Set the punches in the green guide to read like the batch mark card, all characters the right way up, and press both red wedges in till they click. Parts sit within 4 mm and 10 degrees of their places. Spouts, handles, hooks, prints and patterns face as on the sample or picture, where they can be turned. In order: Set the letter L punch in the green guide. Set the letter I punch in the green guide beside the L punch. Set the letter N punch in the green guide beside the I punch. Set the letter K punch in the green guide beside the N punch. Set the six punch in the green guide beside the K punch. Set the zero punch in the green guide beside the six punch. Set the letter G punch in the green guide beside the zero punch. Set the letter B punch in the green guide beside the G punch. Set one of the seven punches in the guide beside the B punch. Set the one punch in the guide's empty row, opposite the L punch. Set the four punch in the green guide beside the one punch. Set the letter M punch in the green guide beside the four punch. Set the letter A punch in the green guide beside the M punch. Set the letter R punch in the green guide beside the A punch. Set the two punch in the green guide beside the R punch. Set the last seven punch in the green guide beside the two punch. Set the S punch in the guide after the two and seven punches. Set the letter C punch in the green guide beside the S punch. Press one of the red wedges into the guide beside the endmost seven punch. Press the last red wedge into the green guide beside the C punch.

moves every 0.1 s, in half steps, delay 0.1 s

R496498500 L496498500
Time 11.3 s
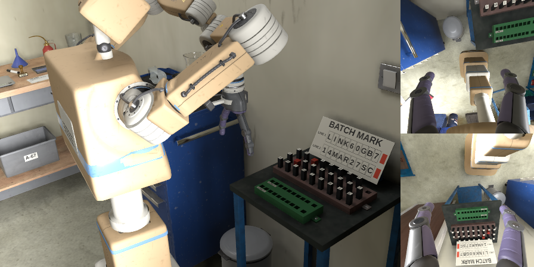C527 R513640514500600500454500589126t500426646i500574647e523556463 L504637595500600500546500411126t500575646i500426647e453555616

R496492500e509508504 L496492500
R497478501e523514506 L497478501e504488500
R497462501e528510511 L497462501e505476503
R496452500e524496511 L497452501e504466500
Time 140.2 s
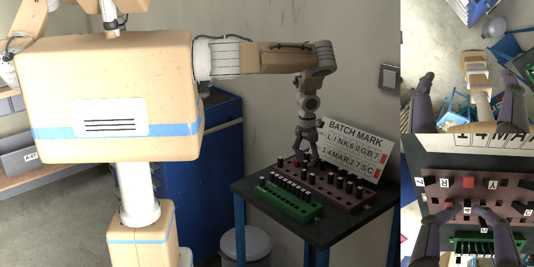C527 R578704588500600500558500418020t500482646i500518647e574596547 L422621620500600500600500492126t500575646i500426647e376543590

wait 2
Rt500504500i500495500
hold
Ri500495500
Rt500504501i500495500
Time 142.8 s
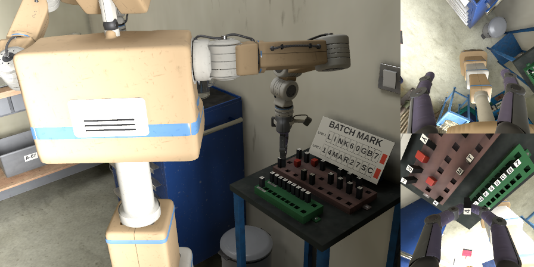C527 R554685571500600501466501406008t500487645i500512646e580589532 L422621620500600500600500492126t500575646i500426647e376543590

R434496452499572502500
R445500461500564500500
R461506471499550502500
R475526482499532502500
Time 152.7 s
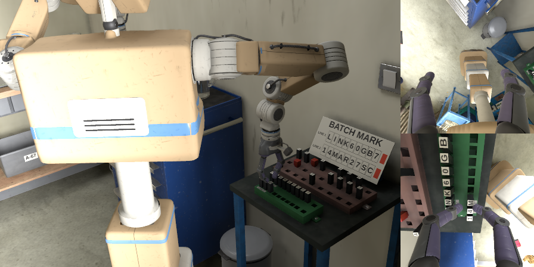C527 R543697559500600500418500442019t500483646i500518647e579595533 L422621620500600500600500492126t500575646i500426647e376543590

R529496589
R531498594e480502557
R532496597e478496562
R529496589e475500559
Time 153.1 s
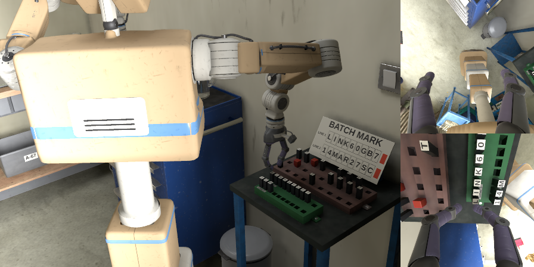C527 R550697578500600500418500443020t500482646i500518647e576595543 L422621620500600500600500492126t500575646i500426647e376543590

R525496574
R518502552
R510522531
R503538512
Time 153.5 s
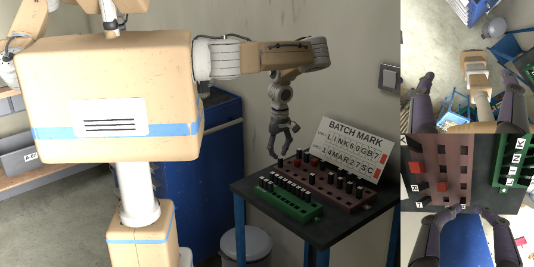C527 R556697595500600500418499443020t500482646i500518647e571595553 L422621620500600500600500492126t500575646i500426647e376543590

R499538502
R497526497
R498510495
R499500497
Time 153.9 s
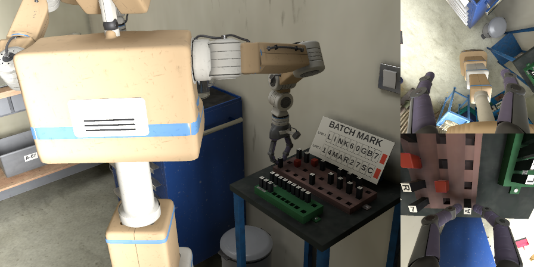C527 R557705597500600500418500443020t500482646i500518647e568600556 L422621620500600500600500492126t500575646i500426647e376543590

hold
hold
Rt500505500i500494500
hold
hold
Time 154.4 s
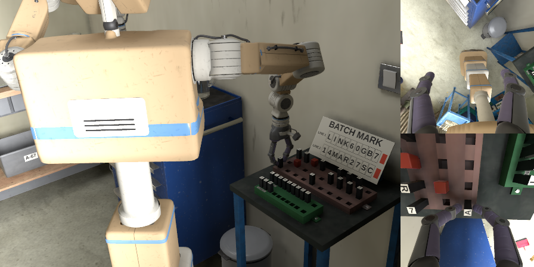C527 R557705597500600500418500443019t500482646i500518647e568600556 L422621620500600500600500492126t500575646i500426647e376543590

Rt500505500i500494499
Rt500504498i500493497
Rt500512495i500481491
Rt500518490i500471484
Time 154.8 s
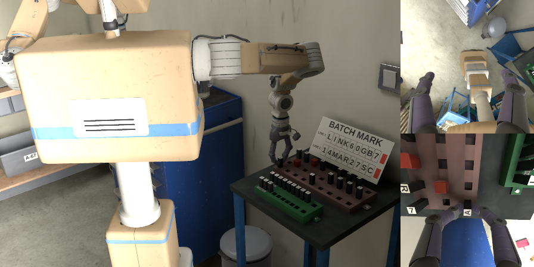C527 R557705597500600500418500443011t500487646i500514647e568600556 L422621620500600500600500492126t500575646i500426647e376543590

Rt500520490i500469483
Rt500520490
hold
R496492498
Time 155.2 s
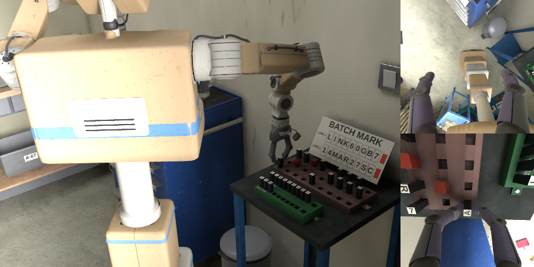C527 R557706597500600500418500443008t500488645i500512646e568600556 L422621620500600500600500492126t500575646i500426647e376543590

R496478498
R497460497
R497434497
R495418491
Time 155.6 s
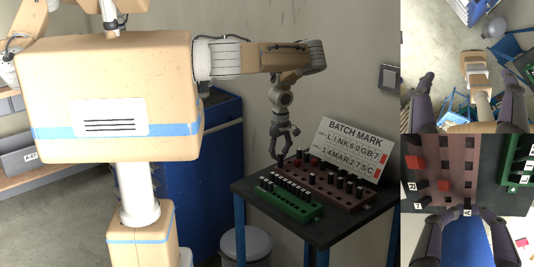C527 R557700596500600500418500443008t500488645i500512646e570598555 L422621620500600500600500492126t500575646i500426647e376543590

R492426474
R487452452
R480474429
R473490410
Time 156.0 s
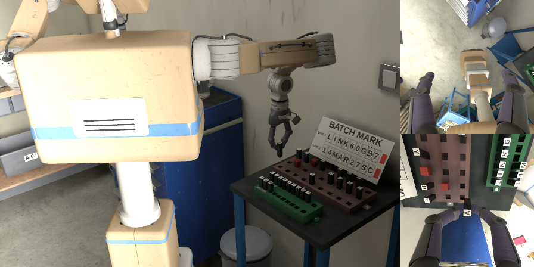C527 R555687589500600501418501443008t500488645i500512646e575591548 L422621620500600500600500492126t500575646i500426647e376543590

R472498403
R471498401
R473496401
R473496406
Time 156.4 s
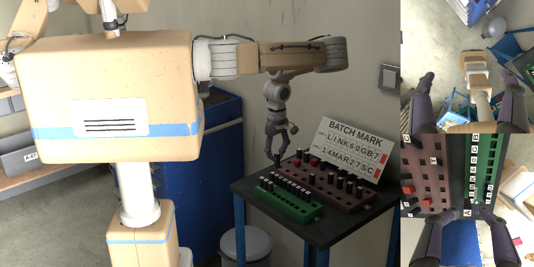C527 R549687568500600501418501443008t500488645i500512646e579590535 L422621620500600500600500492126t500575646i500426647e376543590

R477500421
R483506441
R490526465
R492544483
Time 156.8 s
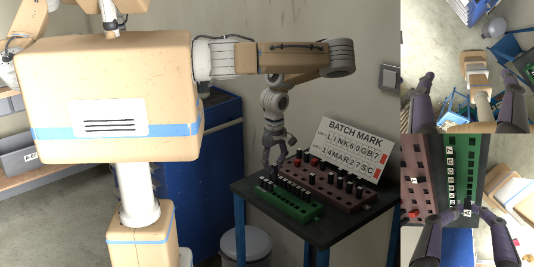C527 R545688553500600500418501443008t500488645i500512646e581590525 L422621620500600500600500492126t500575646i500426647e376543590

R496540494
R499526497
R499510497
R497500497
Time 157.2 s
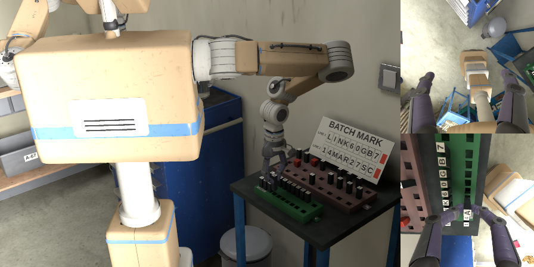C527 R545696552500600500418500443008t500488645i500512646e580593527 L422621620500600500600500492126t500575646i500426647e376543590

hold
hold
R498504499e499496513
R497512501e497502516
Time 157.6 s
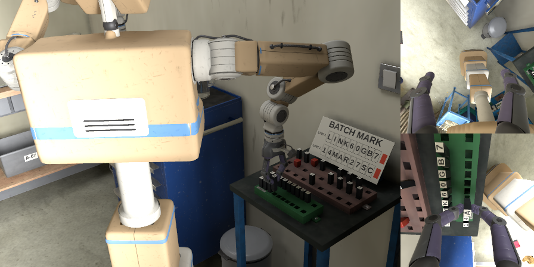C527 R545697552500600500418500443008t500488645i500512646e580593527 L422621620500600500600500492126t500575646i500426647e376543590

R497522501
R497528497
R497526497
R499520497
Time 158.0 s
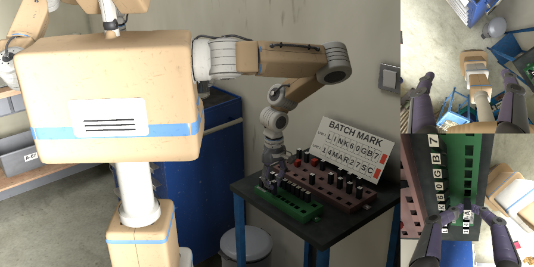C527 R545703552500600500418500443008t500488645i500512646e579595530 L422621620500600500600500492126t500575646i500426647e376543590

R499510497
R496500498
hold
hold
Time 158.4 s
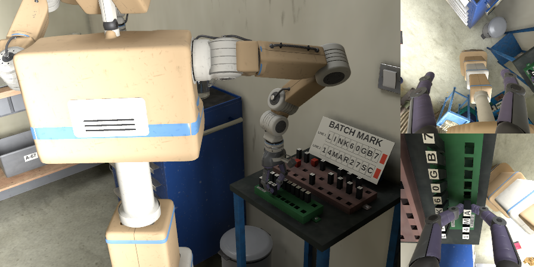C527 R545705552500600500418500443008t500488645i500512646e579596531 L422621620500600500600500492126t500575646i500426647e376543590

R498498499t500515493i500477489
R498500499t500505498i500492497
Rt500499500i500501500
R497490497t500497500i500503500
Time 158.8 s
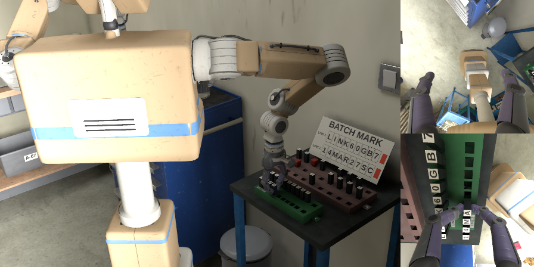C527 R545706552500600500418500443009t500487645i500513646e579597531 L422621620500600500600500492126t500575646i500426647e376543590

R499476497t500496500i500504500
R498464499
R499458502500508500500
R502460505500520500500i500502500
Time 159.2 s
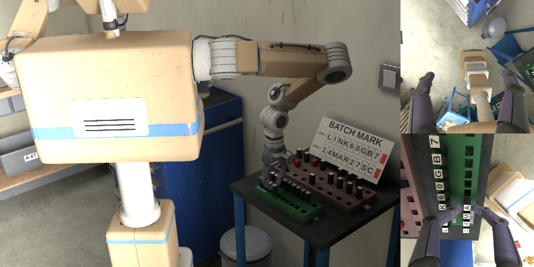C527 R545700552500600500418500443017t500483645i500516647e580595529 L422621620500600500600500492126t500575646i500426647e376543590

R509474513500540500500t500499500
R516492523500558500500
R522498532498568499500
R528498539500574500500
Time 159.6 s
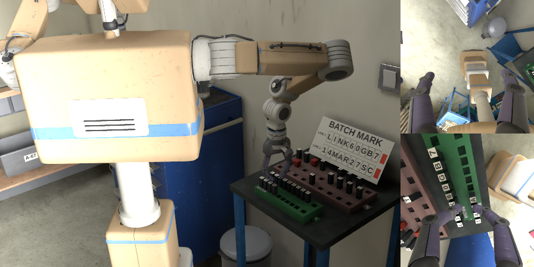C527 R548696556500600500403500474019t500482646i500518647e580592528 L422621620500600500600500492126t500575646i500426647e376543590

R531496543500576500500
R532496546500576500500
R534496546501576498500
R532496546501574498500e495500526
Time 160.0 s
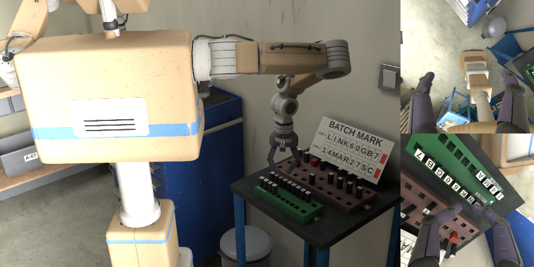C527 R555696566500600500405500531020t500482646i500518647e580592531 L422621620500600500600500492126t500575646i500426647e376543590

R534496546500576500500e494500528
R534498546500576500500e492502532
R533498544501576498500
R532496546501576498500
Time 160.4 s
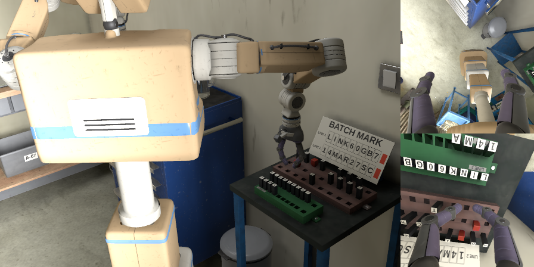C527 R563697577500600500438500578020t500482646i500518647e578593536 L422621620500600500600500492126t500575646i500426647e376543590

R532496546500574500500
R534496546501576498500
R534496546501576498500
R533496544501576498500
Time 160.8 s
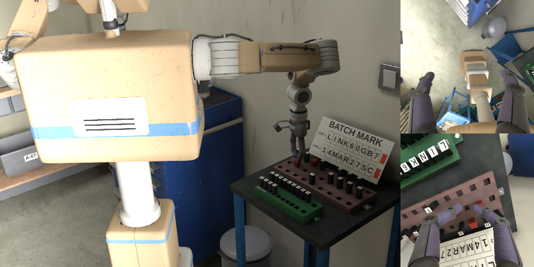C527 R571696588500600499490500600020t500482646i500518647e576595543 L422621620500600500600500492126t500575646i500426647e376543590

R531496543501576498500
R529496542501574498500
R526496539501576498500
R521496530500574500500
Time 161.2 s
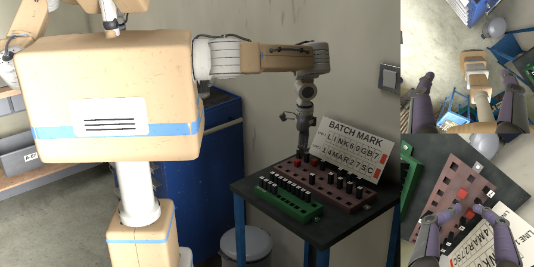C527 R579696598500600499547501588020t500482646i500518647e572598551 L422621620500600500600500492126t500575646i500426647e376543590

R515498520501562498500e479508532
R509502513501550498500e480508528
R504520506501530498500
R498538499501512498500
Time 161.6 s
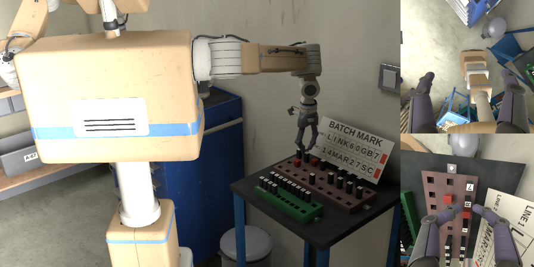C527 R582698603499600500580501560020t500482646i500518647e568600557 L422621620500600500600500492126t500575646i500426647e376543590

R497536497501504498500
R497524497
R497510497
hold
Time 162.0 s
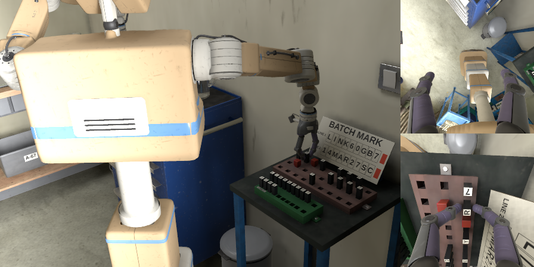C527 R582705603500600499582500557020t500482646i500518647e564605561 L422621620500600500600500492126t500575646i500426647e376543590

hold
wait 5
Rt500504501i500495500
R495496496
Rt500504500i500495500
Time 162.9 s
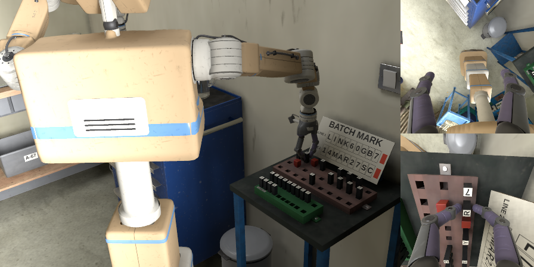C527 R582706603500600500582500557018t500482646i500517647e563605561 L422621620500600500600500492126t500575646i500426647e376543590

Rt500506500i500495500
Rt500502499i500498499
Rt500509496i500487494
Rt500516492i500476487
Rt500521489i500469483
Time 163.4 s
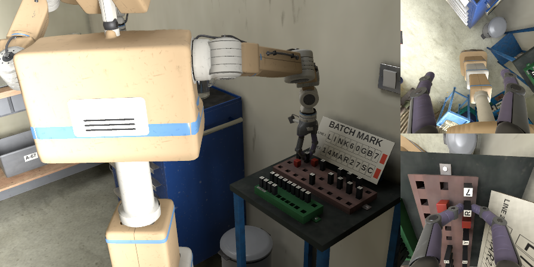C527 R582706603500600500582500557010t500487646i500513647e564605560 L422621620500600500600500492126t500575646i500426647e376543590

hold
Ri500471484
R495484496
R495468496
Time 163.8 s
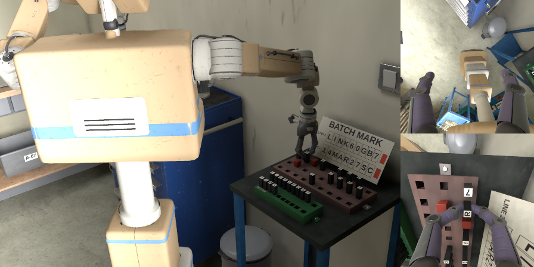C527 R582706603500600500582500558008t500488645i500512646e563606560 L422621620500600500600500492126t500575646i500426647e376543590

R495446496500498500500
R495422496500494500500
R495418491500480500500
R492438485499462502500
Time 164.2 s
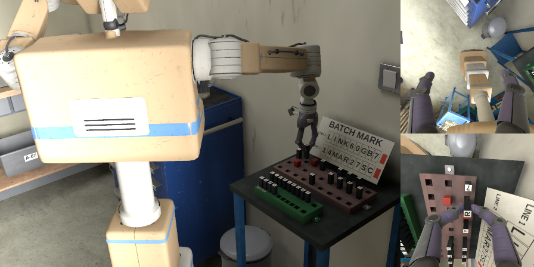C527 R582695603501600500581500559008t500488645i500512646e568599557 L422621620500600500600500492126t500575646i500426647e376543590

R484462477499446502500
R479482470500436500500
R474492461500432500500e517484473
R469496453499430502500
